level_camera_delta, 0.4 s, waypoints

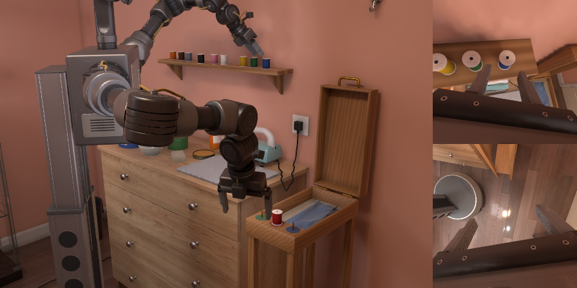R 71 513 1082, 11 96 26, 92 0 -38, 110. L 168 171 1896, 59 75 28, 43 0 -90, 50. Base. Camera 1519, -1 29 96, 100 2 0

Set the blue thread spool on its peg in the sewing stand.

R500500500 L544547518500510500500 B500500500
